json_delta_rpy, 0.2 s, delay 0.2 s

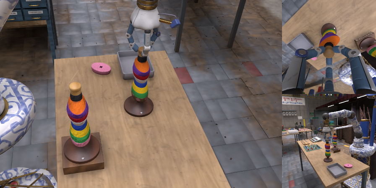R 547 -180 1054, -1 1 -100, -100 -9 1, 23, tips 0 -19 145, 17 9 145, -17 10 146. Base. Camera 46 -844 1610, 45 59 -67, 82 -56 6

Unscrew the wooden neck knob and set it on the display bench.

{"arm": {"rotation": {"roll": 0.3, "pitch": -0.6, "yaw": 25.8}, "grip": 0.06, "thumb": {"thumb_x": 0.0, "thumb_y": 1.6, "thumb_z": -1.0}, "index": {"index_x": -2.2, "index_y": -0.8, "index_z": -1.0}, "middle": {"middle_x": 2.5, "middle_y": -0.6, "middle_z": -1.9}}}
